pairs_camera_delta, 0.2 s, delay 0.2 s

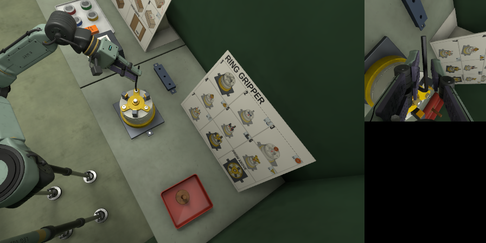R -173 -175 704, 67 35 66, 74 -22 -64, 16. Base. Camera 760, 11 -35 -93

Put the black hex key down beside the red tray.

position x=+8 y=-2 z=+1 rotation rx=+0.6 ry=-33.0 rz=+14.4 | base forward=+0 left=+0 turn_left=+0.0
